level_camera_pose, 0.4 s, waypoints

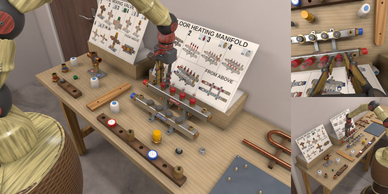R 83 609 824, 0 100 0, -67 0 74, 33. Base. Camera 760, 0 65 76, 100 0 0
R521652456500600500433500574033 B500500500

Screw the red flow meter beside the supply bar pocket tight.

R521652456500600500401500484033
